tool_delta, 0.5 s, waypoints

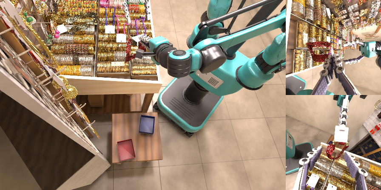R 35 534 620, 22 70 -67, -95 1 -31, 73. L 56 533 498, -37 50 79, -24 -87 44, 1. Camera 1617, 9 90 42, 99 -10 0

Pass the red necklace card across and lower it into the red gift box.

R375453530492440518500 L570381416503548471499
